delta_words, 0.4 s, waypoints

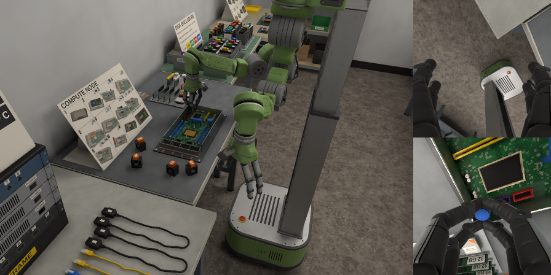R -36 807 1420, 1 100 8, -62 7 -78, 0, tips 19 -4 145, 18 5 145, -18 5 146, -18 -4 146. L 129 684 752, 0 100 0, -58 0 81, 126, tips 18 74 147, 18 -74 147, -18 -74 147, -18 74 147. Base. Camera 863, 2 58 82, 100 -4 0

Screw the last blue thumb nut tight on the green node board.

R right 1 tipaway 1 cw 53 tipleft 5t499533474i500454458m500451455r500546457 L right 0 B500500500
